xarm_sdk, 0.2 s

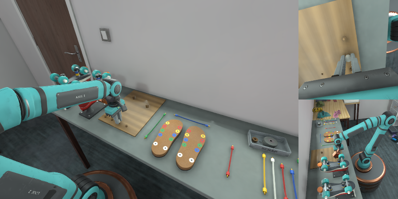R 406 -44 829, 0 0 -100, -99 15 0, 17. Camera -88 -463 1413, 74 33 -59, 37 -93 -5
arm.set_servo_cartesian([405.9, -44.2, 828.6, 179.8, 0.1, -98.6])
arm.set_gripper_position(130)

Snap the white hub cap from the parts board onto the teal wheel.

arm.set_servo_cartesian([405.6, -44.8, 839.5, 179.8, 0.1, -98.6])
arm.set_gripper_position(0)
